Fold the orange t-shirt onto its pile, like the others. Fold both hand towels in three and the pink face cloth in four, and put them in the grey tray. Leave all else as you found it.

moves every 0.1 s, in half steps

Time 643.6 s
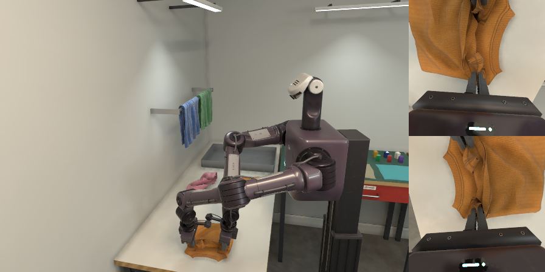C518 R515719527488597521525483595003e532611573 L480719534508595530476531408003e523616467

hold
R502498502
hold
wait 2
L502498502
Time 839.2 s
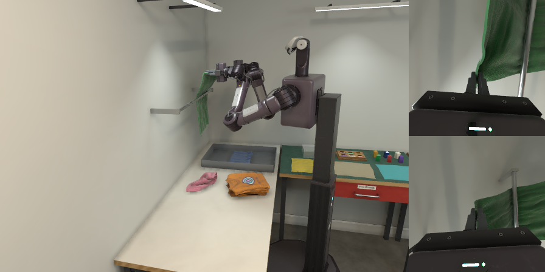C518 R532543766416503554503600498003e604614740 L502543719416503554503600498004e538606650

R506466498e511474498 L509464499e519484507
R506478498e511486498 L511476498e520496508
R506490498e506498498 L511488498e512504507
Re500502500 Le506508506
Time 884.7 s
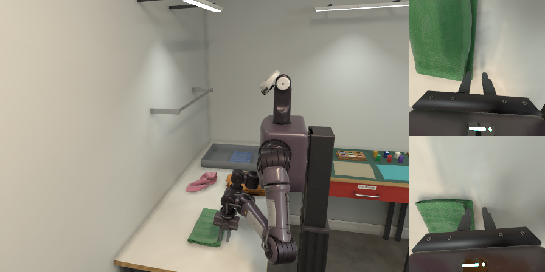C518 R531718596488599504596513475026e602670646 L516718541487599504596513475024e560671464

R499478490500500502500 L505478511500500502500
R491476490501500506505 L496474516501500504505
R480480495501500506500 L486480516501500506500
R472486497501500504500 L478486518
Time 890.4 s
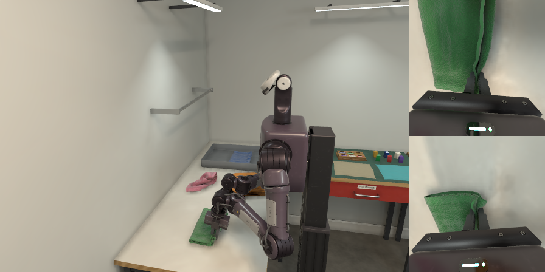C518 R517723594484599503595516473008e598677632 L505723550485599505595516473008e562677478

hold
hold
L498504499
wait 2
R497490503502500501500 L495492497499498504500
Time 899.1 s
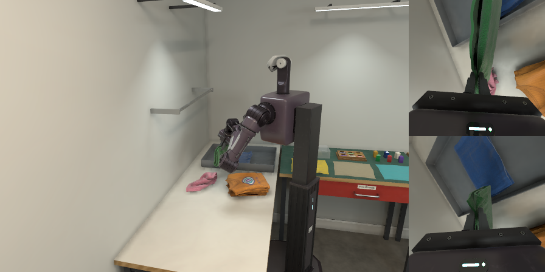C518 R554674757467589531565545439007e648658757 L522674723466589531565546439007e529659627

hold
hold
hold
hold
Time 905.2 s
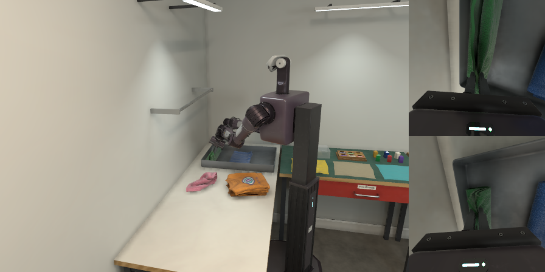C518 R521705824460591511588541476007e597645746 L508705780460591511588541476007e545645684

R529524490500500497500 L529524490500500497500e507504499
R529524490 L527524488e504504499
R529524490 L527524488e503504500
R529524490 L526524490e503502500
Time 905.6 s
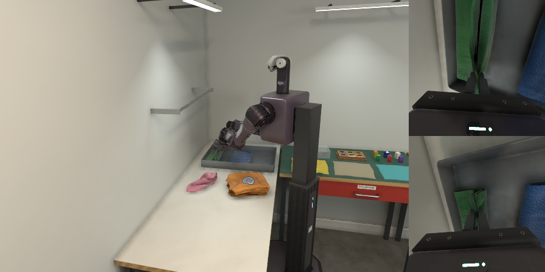C518 R527711823461591511588540476007e600649743 L515711778461591511588540476007e546648682

R529522490500500497500 L527524491500500497500e504500502
R529524490 L529524490e506500503
R527524491e518514499 L527524488e506500503
R523518492e518514502 L522518491e504498504
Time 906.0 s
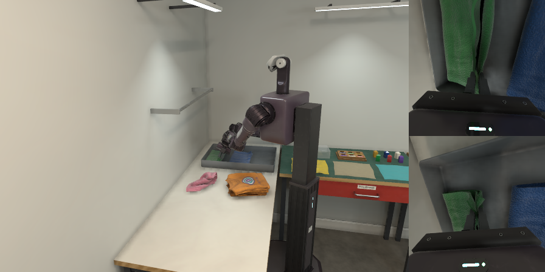C518 R533717821462592511589539476007e604653740 L521717777462592511589540476007e547649681

R519512494e511508503 L516512493e503498506
Re503500506 L509504495
R502500496
hold
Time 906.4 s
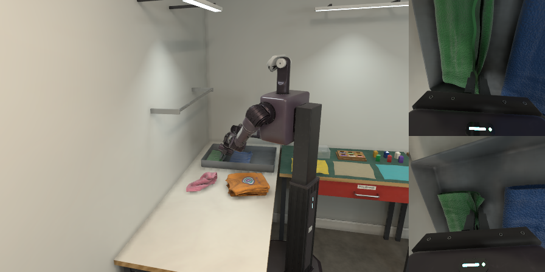C518 R535719821462592511589539476007e606655739 L523719776462592511589540476007e547649681

hold
hold
L500498497
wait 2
R499496499
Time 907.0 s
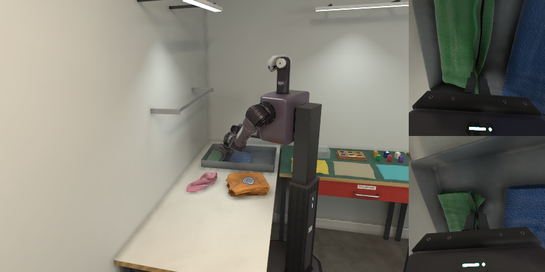C518 R535719821462592511589539476007e606655739 L523719776462592511589539476007e547649681

hold
R500498497
hold
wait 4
Le494490508
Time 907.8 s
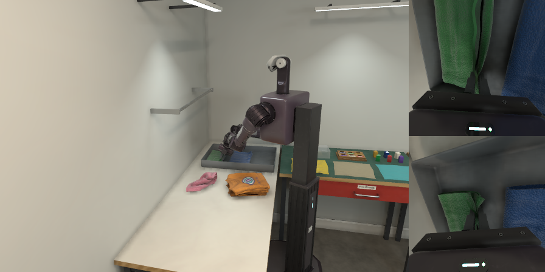C518 R535719821462592511589539476007e606654739 L523719776462592511589539476007e547649681

R502498496
R507502496 L504502496
R511508495499500499500 L511506495499500499500
R514506495 L514504495
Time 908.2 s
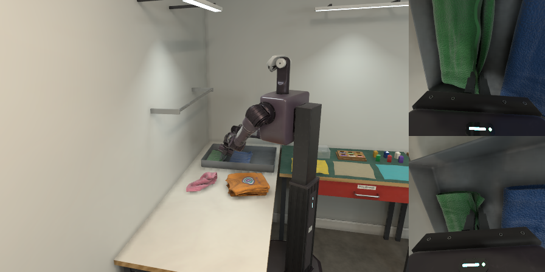C518 R536719821462592511589539476007e606655739 L523720776462592511589539475007e547649681

R514502495500500500506 L514502495499500499506
R511500495 L510502493
R507500493500500500514 L506500495500500500514
R506498495 L504498493
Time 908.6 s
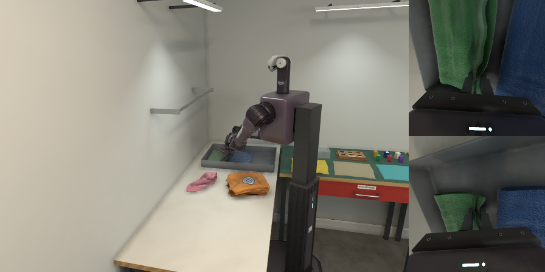C518 R539721820462592510589539475021e607656738 L526720776462592510589539475021e547649681

R504496496 L504496496
R504496496 L503496497e491488511
Le484480515
Le485478517
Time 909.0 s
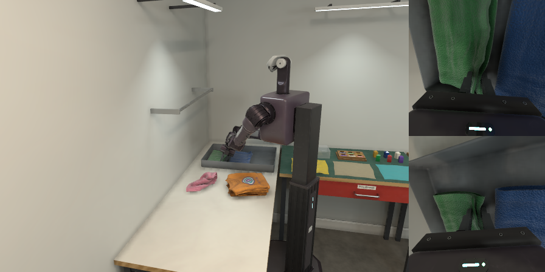C518 R540720820462592510589539475021e608657737 L527720776462592510589539475021e545648682

Le488476519
L502498496e489474521
Le494472522
R503498497499500499507 L504496496500500497507e497476520
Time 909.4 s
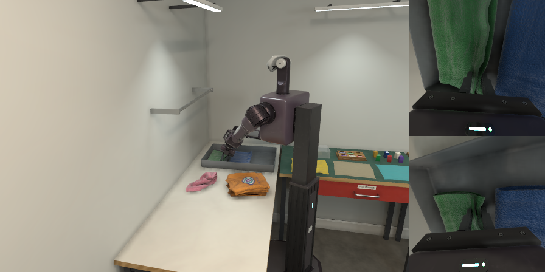C518 R539720820462592510589539475021e608657737 L527720776462592510589539475021e543643685

R507496496500500497500 L506496495
R516492493499500493500 L514494492499500493500
R526488490496500487500 L524486488495500486500
R533486488495500483500 L533486488495500483500
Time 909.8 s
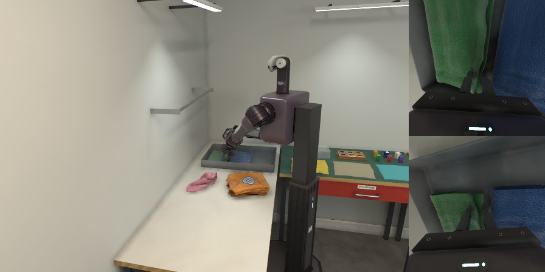C518 R543719819468594509591534475028e609658738 L530719775468594509591533474021e543643686

R536490488496500484500 L537490487498500486500
R533488488498502489500 L533490485498500489500
R529482487497504491500 L523482487496504490500
R522474485499506493500 L512474486497506491500
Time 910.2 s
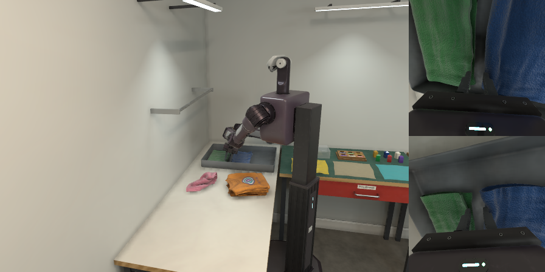C518 R550716817477597507593524472028e614660738 L537716773477597507593524473028e545645685

R516468485497506494500 L503468483499506496500
R510464485499506496503 L499466482499506499503
R509466483500508500500 L496466481500508500500
R510468482501510504504 L495468480500510503500
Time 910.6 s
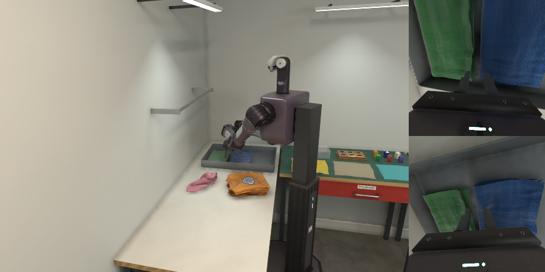C518 R552710814480598507592521468028e617662736 L537710770480598507592521468031e545648682

R509468480503510506500 L492468477503510506500
R509470478501510504500 L492470474503510506500
R509470478501508504500 L490470474501508504500
R506476483503506503500 L494476481501506504503
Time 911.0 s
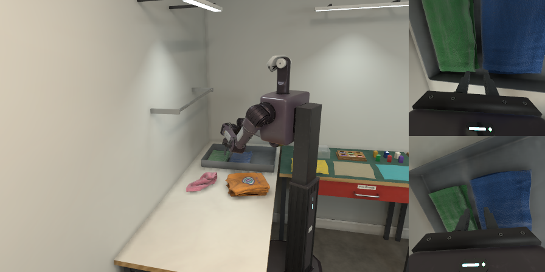C518 R555703810476597510588526461032e620664732 L535703765477597511589526461031e546652677

L499490490e507512488
L499498496e509514483
Le506514483
Le505512485
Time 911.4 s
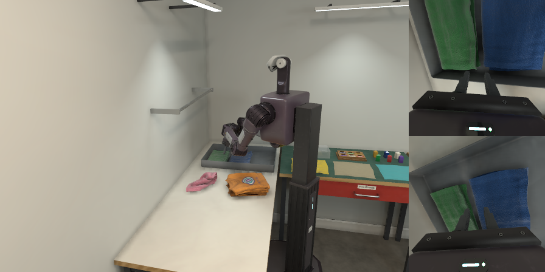C518 R555702809476596511588526460032e621665731 L535702764476596511588526460034e549656674

Le505510485
Le503510486
hold
Le502506490
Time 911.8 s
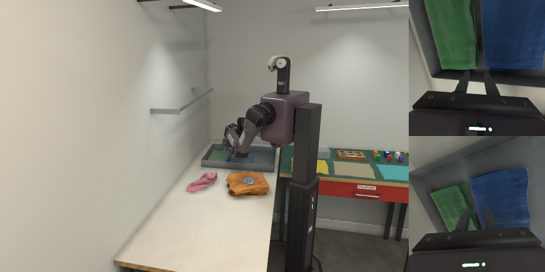C518 R555702809476596511588526460032e621665731 L535702764476596511588526460034e550658670

hold
Le502504493
R500496497500500500503
R503490492501502501500 L496492490501502501500
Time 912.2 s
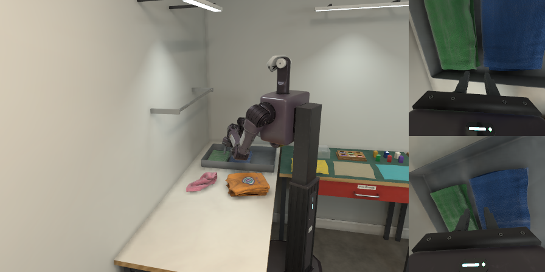C518 R555702809476596511588526460032e621665731 L535702764476596511588526460034e550659668

R506480483501506504500 L492478483503506503500
R508472476501508504500 L490472474501508504500
R508470476501508504500 L490472471501508504500
R508476482503506503500 L491476476501506504500
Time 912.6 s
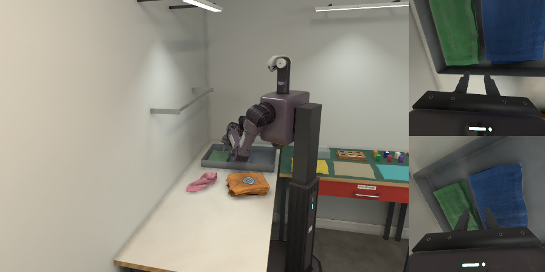C518 R556697805474596513585529456035e624666729 L533697759474596514585529456034e550662664

R500498497500500500500 L500498497500500500500
R498508504
hold
hold
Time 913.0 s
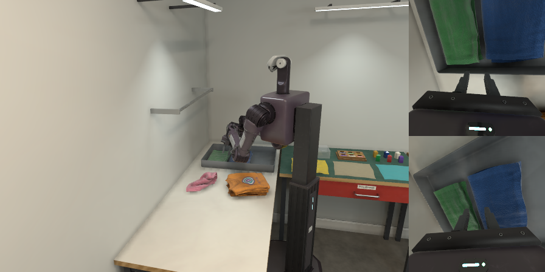C518 R556697805474596513585529455035e624666729 L532697760474596513585529456034e550661664

hold
L502498496
B500500504
B498500516
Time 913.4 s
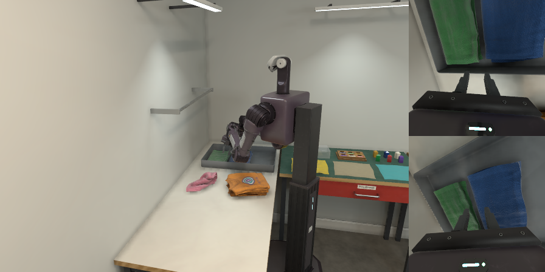C518 R556697805474596513585529456035e624666729 L532697759474596513585529456034e550662663

B497501531
B495501545
B494502556
B493502565
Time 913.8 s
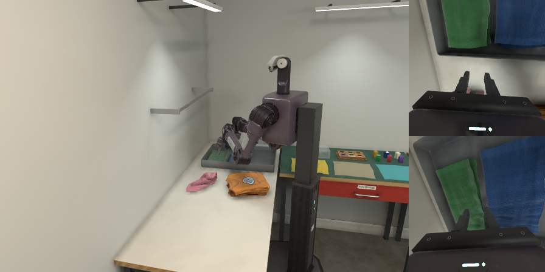C518 R539697794472596510590529467035e616666727 L522697745472596510590529467034e552662653

B493502569
B493501569
B493501566
B493501560
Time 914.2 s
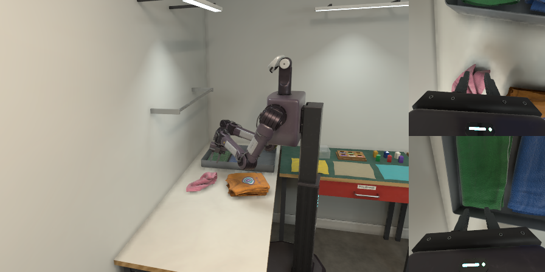C518 R515697771471596504595529487035e605666722 L508697720471596504595529487034e557662636

B494501550
B496501537
B498501523
hold
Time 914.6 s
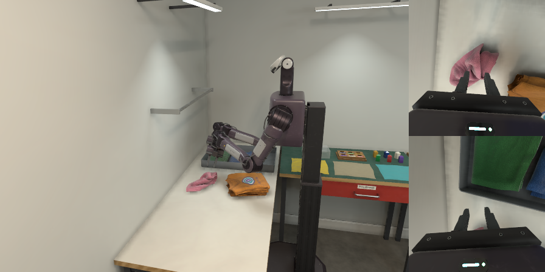C518 R504697756471596500596529499035e599666719 L503697704471596501596529499034e562662627

hold
hold
hold
hold
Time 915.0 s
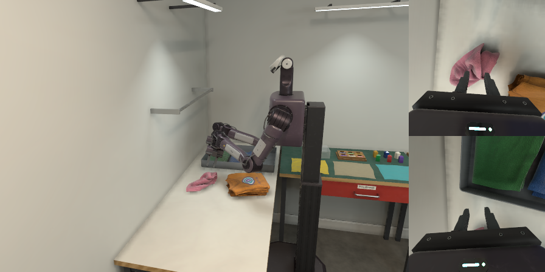C518 R504697756471596500596529498035e599666718 L503697705471596500596529499034e562661627

hold
hold
hold
R501498498 L501498496500500500503
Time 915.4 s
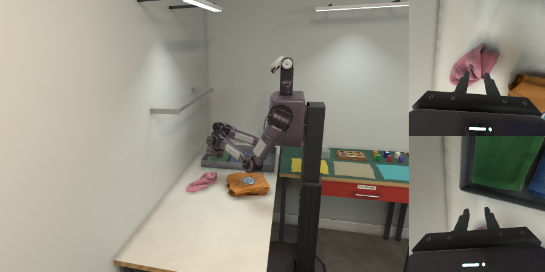C518 R504697756471596500596529499035e599666718 L503697705471596500596529499034e562661627

R505500490500502500500 L498498486500502500500
R509500481499506498503 L493498475499504498500
R514502471501510496500 L487500462501508496500
R516504464501512496500 L484500453501510496500
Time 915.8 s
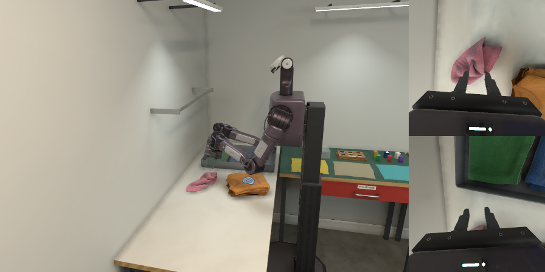C518 R506697752473596502596527493035e601667719 L501697699473596502596527494037e564663625

R518506463499512496500 L482500447499510496500
R518506461499512496504 L480498447499510496500
R518506461501512496500 L481498449499510496500
R518506463500512494500 L481498449501508496503
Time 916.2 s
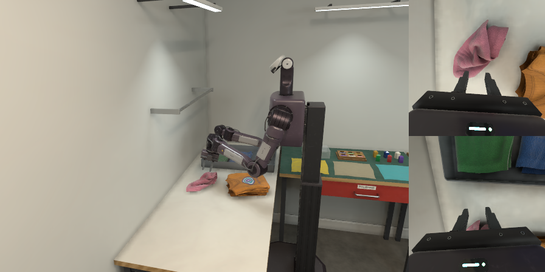C518 R509699743476597504596524484039e606668721 L496697687476597503596524487037e567665622

R518504463498512494500 L483500449501508496500
R517504464499512496500 L483500451499510496500
R514504471499510498500 L486498460499508496500
R512502478499506498500 L492498471499506498500
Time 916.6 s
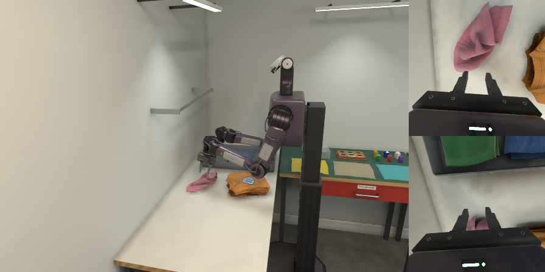C518 R512700737479598505595522477039e609669724 L493697678479598504596521481040e571666622

R507500488499504498500 L497500484
hold
hold
hold
hold
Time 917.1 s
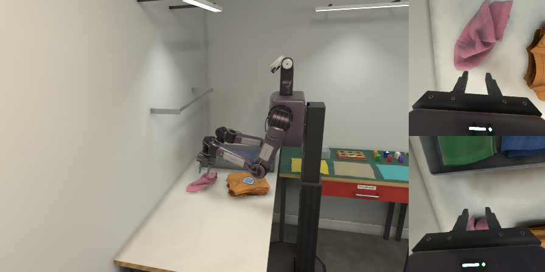C518 R513700736480598506594521475039e609669725 L492697677480598505596521480040e571666622

hold
L501498502
hold
hold
hold
